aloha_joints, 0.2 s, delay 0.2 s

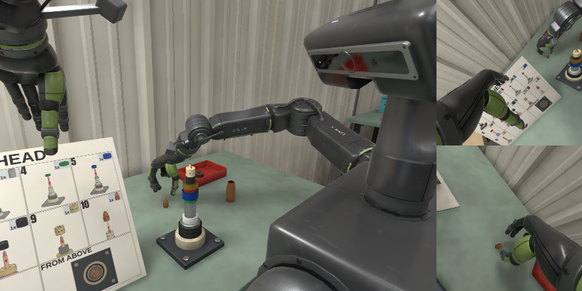R joints 109 26 -108 88 -100 54 -132, 585 -50 60, 0 0 -100, 93 36 0, 41, tips 15 19 125, 23 75 126, 6 75 125, -10 40 66, -21 40 59. L joints -22 124 64 101 116 -80 24, 411 245 318, 2 0 -100, -94 34 -1, 96, tips 15 12 123, 21 -106 124, 4 -106 125, -13 -107 122, -28 -104 102. Torso joints 225. Base. Camera -25 335 429, 68 -67 -30, -70 -72 3
[-0.386, 2.170, 1.117, 1.765, 2.021, -1.397, 0.423, 1.00, 0.015, 0.012, 0.123, 0.021, -0.106, 0.124, 0.004, -0.106, 0.125, -0.013, -0.107, 0.122, -0.028, -0.104, 0.102, 1.898, 0.446, -1.880, 1.529, -1.739, 0.940, -2.306, 0.43, 0.015, 0.019, 0.125, 0.023, 0.075, 0.126, 0.006, 0.075, 0.125, -0.010, 0.040, 0.066, -0.021, 0.040, 0.059, 0.225, 0.000, 0.000, 0.000]

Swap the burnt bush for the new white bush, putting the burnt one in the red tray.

[-0.387, 2.170, 1.116, 1.764, 2.021, -1.396, 0.422, 1.00, 0.015, 0.012, 0.123, 0.021, -0.106, 0.124, 0.004, -0.106, 0.125, -0.013, -0.107, 0.122, -0.028, -0.104, 0.102, 1.881, 0.447, -1.889, 1.537, -1.766, 0.926, -2.286, 0.34, 0.015, 0.024, 0.125, 0.023, 0.070, 0.126, 0.007, 0.070, 0.125, -0.010, 0.040, 0.066, -0.021, 0.040, 0.059, 0.225, 0.000, 0.000, 0.000]
